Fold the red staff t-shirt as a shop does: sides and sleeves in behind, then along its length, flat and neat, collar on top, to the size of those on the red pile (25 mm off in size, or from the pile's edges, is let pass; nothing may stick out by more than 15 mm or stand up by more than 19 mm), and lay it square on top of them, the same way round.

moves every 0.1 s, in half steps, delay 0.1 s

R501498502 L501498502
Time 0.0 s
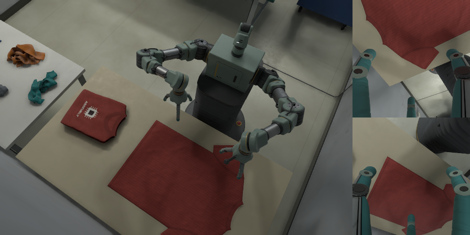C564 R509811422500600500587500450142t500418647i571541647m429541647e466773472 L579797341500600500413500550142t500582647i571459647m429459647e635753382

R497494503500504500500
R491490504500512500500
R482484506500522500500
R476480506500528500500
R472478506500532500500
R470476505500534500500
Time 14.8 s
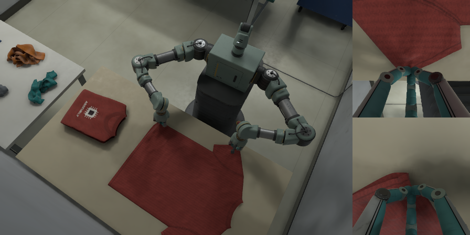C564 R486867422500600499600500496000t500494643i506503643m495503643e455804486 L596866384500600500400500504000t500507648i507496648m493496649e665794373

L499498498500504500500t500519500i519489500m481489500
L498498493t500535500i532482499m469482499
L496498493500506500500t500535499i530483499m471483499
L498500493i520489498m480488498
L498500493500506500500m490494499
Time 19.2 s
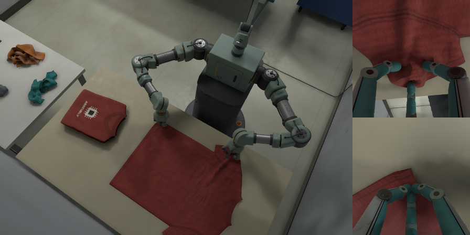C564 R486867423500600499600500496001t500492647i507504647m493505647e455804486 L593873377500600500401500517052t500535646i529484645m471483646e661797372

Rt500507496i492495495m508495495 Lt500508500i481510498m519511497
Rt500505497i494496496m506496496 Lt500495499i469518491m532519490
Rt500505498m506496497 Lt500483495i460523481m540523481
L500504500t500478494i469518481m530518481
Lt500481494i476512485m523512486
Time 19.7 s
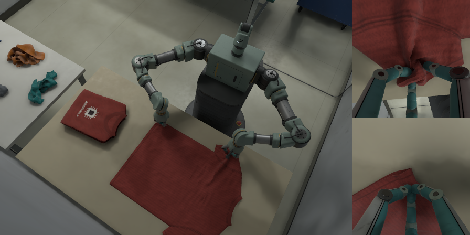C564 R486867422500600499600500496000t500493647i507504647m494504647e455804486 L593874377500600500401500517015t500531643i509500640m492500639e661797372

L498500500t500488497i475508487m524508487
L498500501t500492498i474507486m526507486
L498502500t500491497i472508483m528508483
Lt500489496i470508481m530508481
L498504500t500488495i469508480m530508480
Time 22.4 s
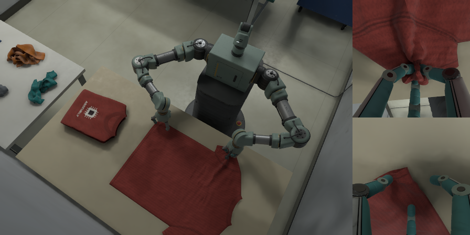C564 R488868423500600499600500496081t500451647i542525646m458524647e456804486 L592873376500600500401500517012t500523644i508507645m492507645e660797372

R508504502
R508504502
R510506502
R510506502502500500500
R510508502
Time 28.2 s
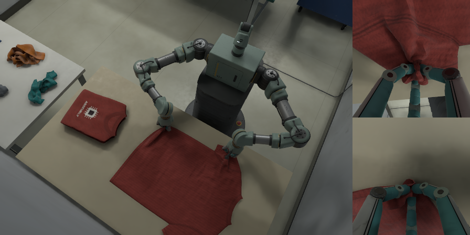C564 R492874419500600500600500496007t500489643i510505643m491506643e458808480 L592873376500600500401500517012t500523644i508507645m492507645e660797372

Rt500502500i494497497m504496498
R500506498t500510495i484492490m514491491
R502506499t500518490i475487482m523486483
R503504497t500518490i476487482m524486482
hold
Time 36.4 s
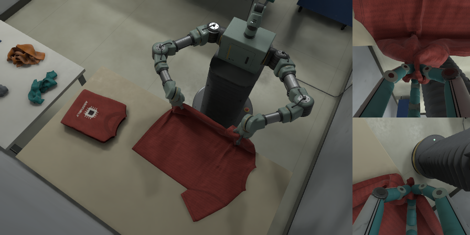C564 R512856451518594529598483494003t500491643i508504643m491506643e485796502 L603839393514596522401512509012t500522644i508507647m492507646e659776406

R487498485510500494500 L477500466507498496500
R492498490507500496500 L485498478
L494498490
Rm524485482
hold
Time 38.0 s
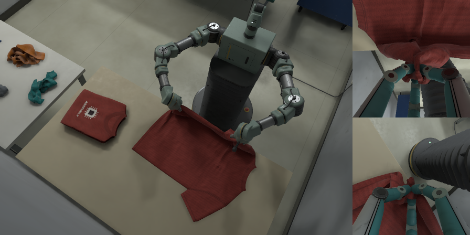C564 R510856448522591534598479493003t500491643i508504643m491506643e487795498 L599839387516595526401515509012t500522644i508507647m492507646e651776406

R504498507 L504498507 B503500500
R506498510 L506498510 B504500500
R507498512 L507498512 B505500500
R509498514 L509498514 B507500500
R510496519 L512496519 B508500500
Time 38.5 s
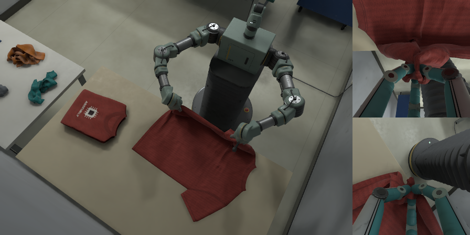C564 R510857448522591534598479493003t500491643i508504643m491506643e486795498 L599839387516595526401515509012t500522644i508507647m492507646e652776405

R512498519 L512498519 B509500500
R513498522 L513498522 B510500500
R517498525 L515496524500500498500 B512500500
R516498527 L516498527 B513499500
R516498529 L516498529 B514499500
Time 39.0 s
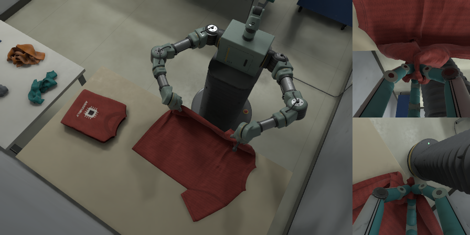C564 R510856448522591534598480493003t500491643i508504643m491506643e482796497 L599839387517595526401515509012t500522644i508507647m492507646e654776401

R517498531 L517498531 B515500500
R519498531 L519496531 B516500500
R521498532 L521498532 B516500500
R521496532 L521498534 B516499500
R520498536 L520498536 B517500500
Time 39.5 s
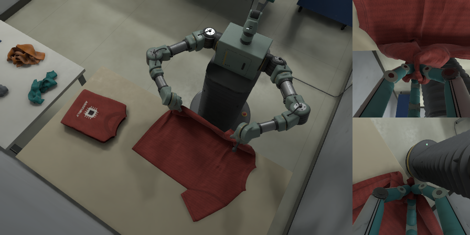C564 R510857448522591534598480493003t500491643i508504643m491506643e475797495 L599839386517595526402515509012t500522644i508507647m492507646e656776394

R522496536 L522496538 B518499500
R522498536 L522498536 B518500500
R522498536 L522498536 B518499500
R522498538 L522498536 B518500500
R522496536 L522496536 B518500500
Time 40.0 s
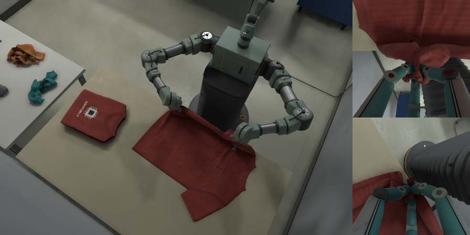C564 R510857448522591534598480493003t500491643i508504643m491506643e468799492 L599839386517595526402515509012t500522644i508507647m492507646e658777387

R522498536 L522496536 B518500500
R523498534 L522498536 B518499500
R520498536 L520498536 B517499500
R518498535 L520498536 B516500500
R519498533 L521496534 B516500500
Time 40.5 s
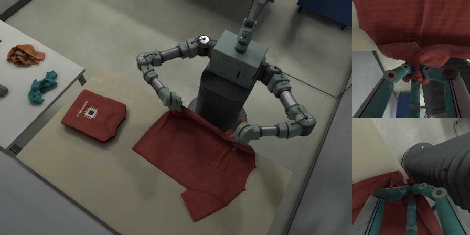C564 R510857448522591534598480493003t500491643i508504643m491506643e462801488 L599839386517595526402515509012t500522644i508507647m492507646e659778380

R521498532 L521496532 B516500500
R520496529 L518498529 B515499500
R516498529 L516498529 B514500500
R516498527 L516498529 B513500500
R515498524 L514498526 B511500500
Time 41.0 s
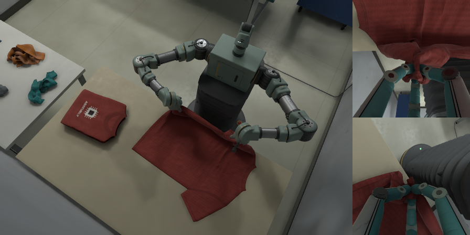C564 R510857448522591534598480493003t500491643i508504643m491506643e457802485 L599839386517595526402515509012t500522644i508507647m492507646e659778374

R515496522 L515498522 B510499500
R511496521 L514498520 B509500500
R510498519 L510496517 B508500500
R509498514 L507498514 B507500500
R509498513 L507498512 B506500500
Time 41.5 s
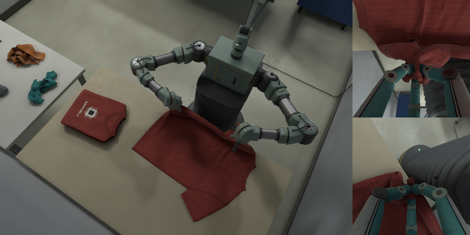C564 R510857448522591534598479493003t500491643i508504643m491506643e454803483 L599839386517595526402515509012t500522644i508507647m492507646e659779370

R506498510 L505498512 B504500500
R504498507 B503500500
L502496507
hold
L501498502
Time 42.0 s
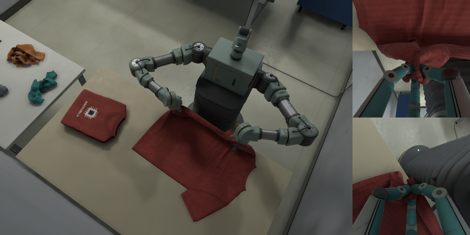C564 R510856448522591534598479493003t500491643i508504643m491506643e452804481 L599839387517595526402515509012t500522644i508507646m492507646e659779369

R501498502
hold
hold
R497500497505500497500 L494502490502498499500
R492500490507500496500 L487506478505496497500
R489502485510500494500 L479508466507496496500
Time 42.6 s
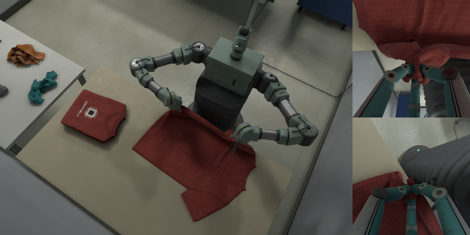C564 R510857448522591535598479493003t500491643i508504643m491506643e452804481 L599839386517595526402516509012t500522644i508507646m492507646e659779369

R488502483510500494500 L478510464508496494500
R487504485510500494500 L477512466508498494500
R489506485510500494500 L479514468505498495500
R489506485510500494500 L479516468505498495500
R489508485510500494500 L479518468505496495500
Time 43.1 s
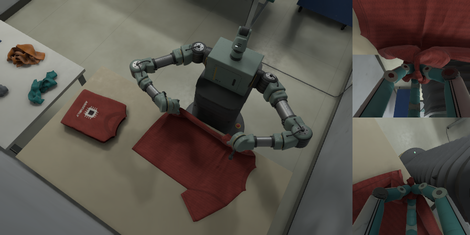C564 R507858444526587542596475491003t500491643i508503643m491506643e453804478 L594842379521592533402519507012t500522644i508507647m492507646e652780367

R489508485510500494500 L479520468508496494500
R489510485510500494500 L480522471505498495500
R491510487510500492500 L482524471505498495500
R491512487510500492500 L482526473505498495500
R491512487510500494500 L481526475508496494500
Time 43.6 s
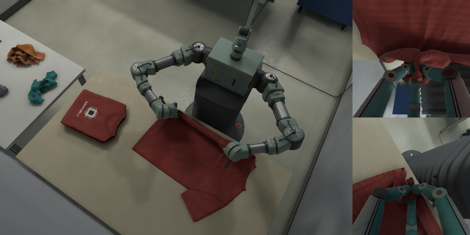C564 R505860441531582549595471489003t500491643i508503643m491506643e455805474 L590847371524590538403523506012t500522644i508506647m492507647e644783365

R491512487510500494500 L483528475506498493500
R491512487510500494500 L485532478506498493500
R492514490510500494500 L487534478505498495500
R492516490510500494500 L486534480507496496500
R492516490510500494500 L488536483508496494500
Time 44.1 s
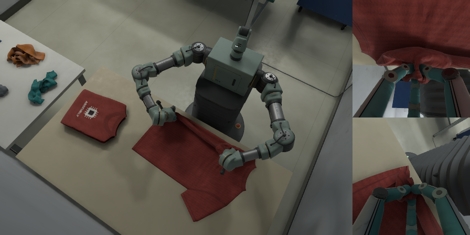C564 R503863437535575556593467486003t500491643i508503643m491506643e457807469 L585855365528586543404528506012t500522644i508506647m492507647e633788363

R492516492510500494500 L489536485506498493500
R494516492510500494500 L489538485506498493500
R493518494510500494500 L491538487505498495500
R496518493510500494500 L492538490505498495500
L495526495503498497500
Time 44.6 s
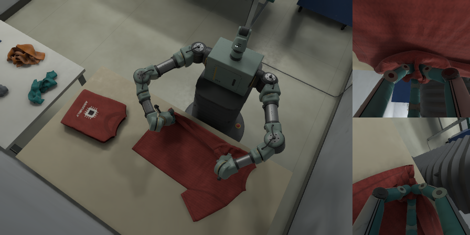C564 R501867435538570561592464483003t500491643i508503643m491506643e459808466 L583863362530582548405532505012t500522644i508506647m492507647e626793363

hold
R501498502
R501498502500500500500 L501498502500500500500
R501498502
L501498502
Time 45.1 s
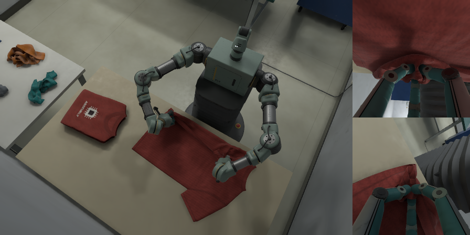C564 R500869435540567563591463482003t500491643i508503643m491506643e460809464 L582866361531581550406533505012t500522644i508506647m492506647e623795363

hold
R501498502
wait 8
R500498502 L500498500
R498498500t500515491i479489484m521487484 L499498498t500483492i468508477m532507477
R496498499t500510495i485493490m515490490 L499498498t500489497i485497491m514497491
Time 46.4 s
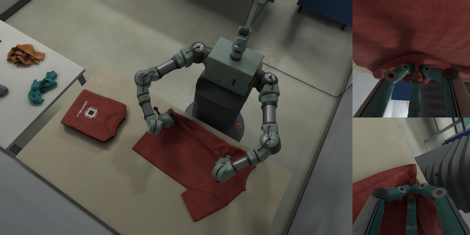C564 R500869435540567563591463482003t500491643i508503643m491506643e460809464 L582866361531581550406533505012t500522644i508506647m492507647e623795363

R496498499t500498501i499500499m502498499 L499498498t500495501i504487499m496487499
R494498499t500488503i510507503m491504503 L499498498t500501502i511484500m489483500
Rt500489503i510507503 L499498498t500501502i510487500m490487500
R496496499t500485502i515510503m486508503 L499498498t500508502i513489500m486489500
R496496499t500495501i506504502m493504502 L499498498t500503500i505496500m494496500
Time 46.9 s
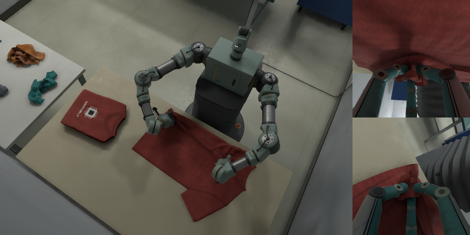C564 R499869434540567563591463482021t500480646i516509646m484509646e460809463 L581867359531581550406534505023t500521646i517490646m484490646e621795364

R494498499t500492500i507504500m492505500 L497496497t500507500i507497501m493497501
R496498499t500497500i503502500m496502500 L497496497i503499501m497499501
R496498499t500493500i506504500m494503500 L497496497t500507500i506497500m494497500
R496498499t500497500i503502500m497502500 L499498498t500503500i503498500m497499500
R496498499t500493500i506504500m493503500 L499498498t500507500i507497500m494497500
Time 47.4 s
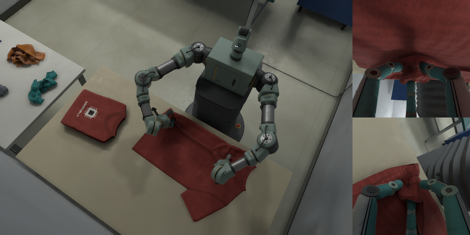C564 R498869434540567563591462482041t500471647i524514647m476514647e460808463 L580866358531581550406533505040t500529647i524486647m476486647e619795364

R496498499m494503500 L500498498
Ri504502500m494503500 L500498500i504498500m496498500
hold
Rm499500500
L501498502
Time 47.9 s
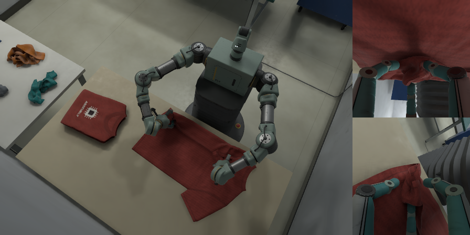C564 R497869433540567563591463482055t500465647i531518647m469518647e461808462 L580867358531581550406533505054t500536647i531482647m469483647e618796364

Rm501499500
hold
R498498501495500505500 L500498500495502505500
R491498502485500511500 L497500495485504511500
R487496501473500516500 L496502491477506517500
R485496501469500519500 L494502490472506520500
R485496501468502521500 L494502490472506522500
R484498500470502522500 L492502490472506522500
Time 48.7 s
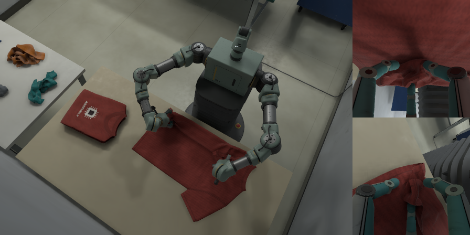C564 R495869433534577554594468487055t500465647i531518647m469518647e458807468 L579868356526588540404526505055t500536647i531482647m469482647e624794363

R484498500471502520500 L493502488472506520500
R485498501469500519500 L493502488472508520500
R484498500473500516500 L491502487477506517500
R480498499480500514500 L489500485485504513500
R476498498487500509500 L486500480490500508500
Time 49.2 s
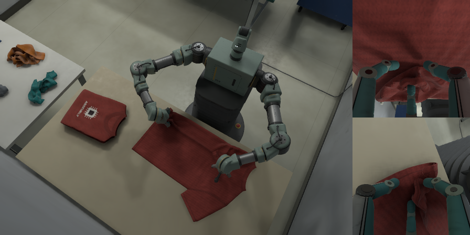C564 R490870432520592532598481492055t500465647i531518647m469518647e453805479 L576869352512598518401511506055t500536647i531482647m469482647e635794363

R474498498490500506500 L484498480492500506500
R474498498490500506500 L484500480493500504500
R474498498490500506500 L486498480493500504500
R476496498490500508500 L486498480493500504500
R476496498490500508500 L486498480493500504500
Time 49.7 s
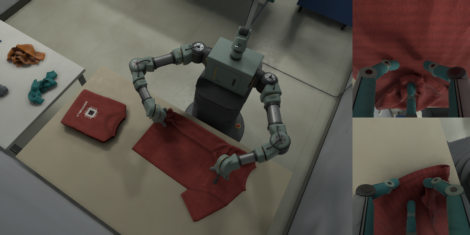C564 R484870431516595525599485493055t500465647i531518647m469518647e452804482 L573869347508599513400508505055t500536647i531482647m469482647e633794363

R476498498488500507500 L487500478493500504500
R476498498488500505500 L487500478492500506500
R476498498490500506500 L486498480492500506500
R476498498490500506500 L486498480493500504500
R476498496490500506500 L486498480493500504500
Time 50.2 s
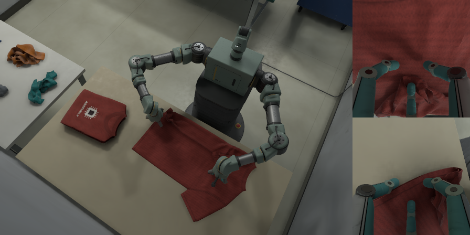C564 R478870430511598517599490494055t500465647i531518647m469518647e451804487 L569869342504600507400504505055t500536647i531482647m469482647e631795363

R476498498490500508500 L486500480493500504500
R474498498490500508500 L486498480492500506500
R476498498490500508500 L487498478493500504500
R475486494490500506500 L489486479493498504500
R474470488493500504500 L495470478496496501500
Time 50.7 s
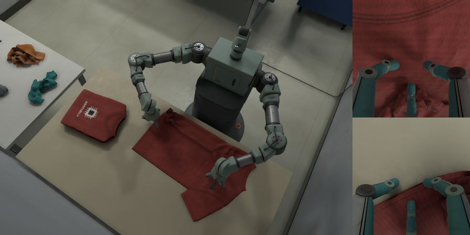C564 R472870429506599509600495495055t500465647i531518647m469518647e450803491 L565870336501600501400501505055t500536647i531482647m469482647e629796363

R474452481493500502500 L499454479498492501500
R474446479495500503500 L501448480500492500500
R474444479495500503500 L503446480500490500500
R474446479495500503500 L501446480500492500500
R474446479495500503500 L503448478500490500500
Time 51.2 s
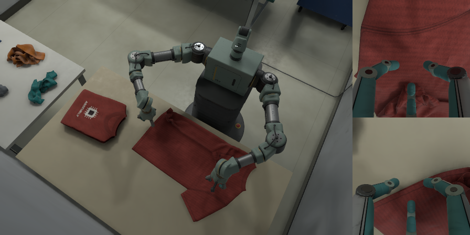C564 R465860424503600505600497495055t500465647i531518647m469518647e450798491 L565860331500600500400500499055t500536647i531482647m469482647e627790363

R474446479495500505500 L501448480500492500500
R472446479 L503448480500490500500
R474446479495500503500 L501446480500492500500
R479456485 L502458484500492500500
R490474491498500501500 L502474492
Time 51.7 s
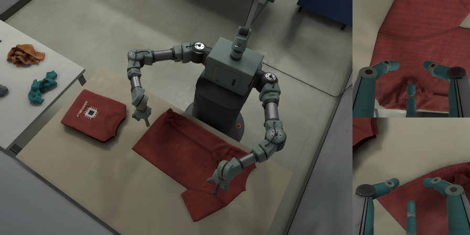C564 R460850419501600502600499495055t500465647i531518647m469518647e451793489 L565850327500600500400500493055t500536647i531482647m469482647e625785364

hold
R502498500500500502500
hold
Rt500501500i499499500 Lt500499500i499500500m501500500
R520500509t500509500i492495500m508495500 L510502517500502502500t500490500i492505500m508504500
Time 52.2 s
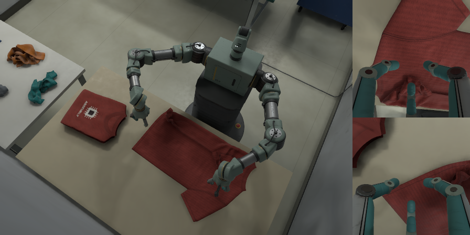C564 R458847418500600500600500495055t500465647i531518647m469518647e451791488 L565847326500600500400500491055t500536647i531482647m469482647e624784365

R549506518t500512500i489494500m510494500 L523508543500504502500t500488500i489506500m510506500
R576512527t500512500i489494500m511494500 L533514566500506500500t500488500i489506500m510506500
R589514530t500512500i489494500m511494500 L539516577500508500500t500487500i489506500m511506500
R589512530t500512500i489494500m511494500 L538516579500508500500t500488500i489506500m511506500
R589514530t500503499i496497498m504498498 L539516577500508500500t500498499i497502499m502501499
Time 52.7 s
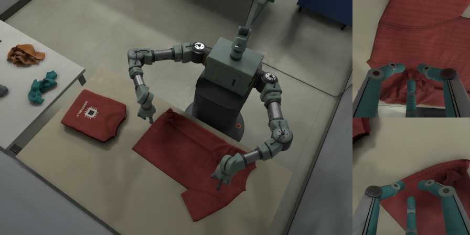C564 R468849422500600500600500495028t500479647i519511647m480511647e451793490 L569850335500600500400500494028t500521647i519489647m480489647e633784364

R588514529t500512495i485491492m515491492 L539516577500508500500t500492496i488507494m511507494
R588514529500500500500t500502499i497498499m503498499 L539518577500508500500t500497500i497502500m504503500
R588514529t500510496i488493495m512493495 L539518577500508500500t500492497i491505496m509505496
R589514530t500514492i483490488m517490488 L537518577502508500500t500487493i484509489m516509490
R588514529t500499501i500501501m499501501 L537516577502508500500t500502501i502499501m498499501
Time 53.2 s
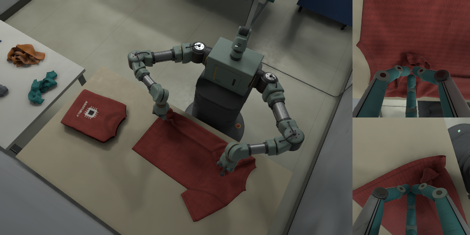C564 R490853429499600500600501495000t500491644i506503643m493503643e451797487 L578854353500600499400500501001t500509644i507496644m492496644e648786365

R588514529t500499501i500501501m499501501 L537516577502506500500t500502502i502499502m498499502
R576518527t500494503i505504504m494504504 L532520570500506500500t500502502
R561526521t500501500i498499499m502499500 L526526556t500497499i496502498m504502498
R545532517t500497502i503502502m497502502 L520530544t500499500i499501500m501500500
R537536515t500504498i495497497m505498497 L518532537t500502501i503498502m498498502
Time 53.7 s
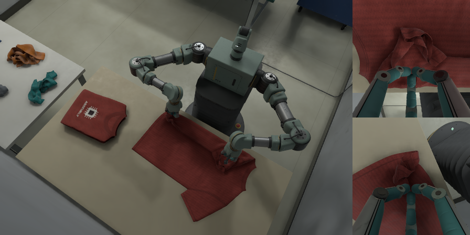C564 R505857434499600500600501495005t500488646i508505645m491505645e453801480 L585859367500600499400500505002t500510645i507496645m492496644e654788366

R528534513t500498501i502501501m498501501 L513530530
R517532508t500499501i503501502m498501502 L508528518t500502501
R507528504 L502526507
R502526500i502501501m499501501 L500524502
R500526500 L500524502
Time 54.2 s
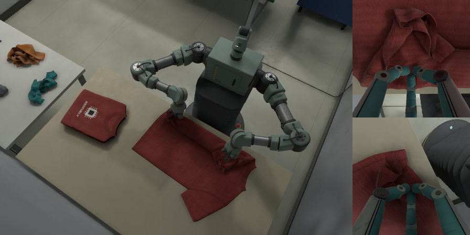C564 R511865436500600500600500495007t500488646i510505647m490506647e454807477 L587866373500600499400500505007t500512646i510494646m490494646e656793365

R500526502e500510502 L501524502
R498520501 L500518498
R492510500t500499500i501501500m499500500 L496510493t500501500i501499500m498499500
R486500499 L491500487t500506500i505497500m495497500
R484498498 L489498487t500503500i502499500m497499500
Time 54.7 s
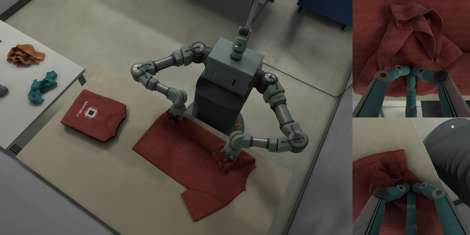C564 R510870436500600500600500495008t500488647i510506646m490506647e454809477 L587871372500600500400500505007t500512646i510494646m490494646e655796365

R484498498t500499500i501501500m499501500 L491496487t500508500i507496500m493496500
R484498498 L491498487t500505500i504498500m496498500
R484498498t500498500i502501500m498501500 L491498486t500509500i508495500m492495500
R484498498t500499500i501500500m499501500 L491498486
R486498499t500498500i502501500m498501500 L491498486t500508500i508496500m492496500
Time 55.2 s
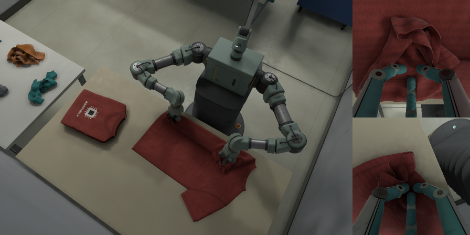C564 R507871435500600500600500495011t500486647i512507646m488507647e453809480 L584871369500600500400500505024t500521646i517490646m483490646e653796364

R485498501t500499500 L491498487t500507500i506497500m494497500
R485498501t500498500i502501500m498501500 L491498487t500508500i508496500m493496500
R484498498t500499500 L491496487t500507500i507496500m494496500
R484498498t500497500i502501500m498501500 L491496487t500507500i507496500m493496500
R484498498t500499500i501500500 L491498486t500508500i507496500m493496500
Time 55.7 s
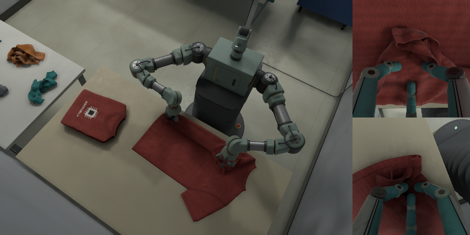C564 R503871435500600500600500495016t500484646i514508646m486508646e452808483 L582871365500600500400500506048t500533646i528484646m473484646e651796364

R486498499t500497500i502501500m498501500 L493498486t500507500i507496500m493496500
R486498499t500499500 L493498486t500508500i507496500m493496500
R486498499t500498500i502501500m498501500 L493498488t500507500i507496500m493496500
R484498498 L491498487t500508500i507496500m493496500
R484498498t500498500i502501500m498501500 L491498487t500507500i507496500m493496500
